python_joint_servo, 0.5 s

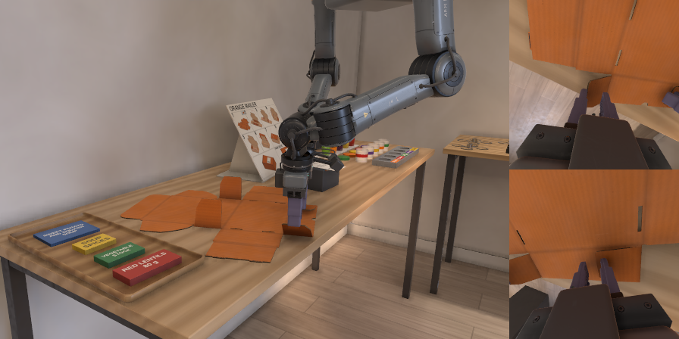R joints -9 9 -56 82 0 -54 81, 202 54 27, 12 25 -96, -41 -87 -27, 24. L joints -16 3 8 91 -45 -75 12, 289 239 63, -5 -11 -99, -42 -90 12, 26. Torso joints 729. Base. Camera 612 1085 402, -25 -94 -24, -97 25 2
right.servo_j([-0.160, 0.162, -0.981, 1.431, 0.007, -0.938, 1.419])
right.gripper.move(0.024)
left.servo_j([-0.283, 0.045, 0.144, 1.593, -0.793, -1.306, 0.201])
left.gripper.move(0.026)
torso.move(0.729)
base.move(0.000, 0.000, 0.000)

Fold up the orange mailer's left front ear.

right.servo_j([-0.161, 0.161, -0.979, 1.419, 0.003, -0.918, 1.420])
left.servo_j([-0.338, -0.076, 0.156, 1.683, -0.853, -1.390, 0.226])
left.gripper.move(0.024)
torso.move(0.728)
